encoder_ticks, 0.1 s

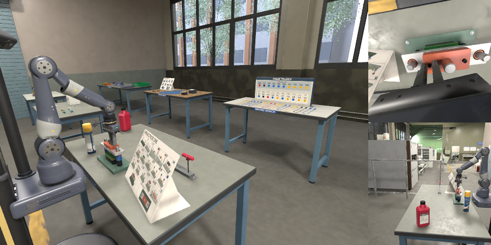R joints 0 12 113 0 55 -9, 364 1 147, 0 0 -100, -15 99 0, 15. Torso joints 471. Base. Camera -31 -1090 580, 63 72 -29, 75 -67 -4
2047,2183,3338,2048,2669,1951,15,471,0,0,2048

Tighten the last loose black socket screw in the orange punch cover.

2047,2182,3336,2049,2671,1655,15,471,0,0,2048
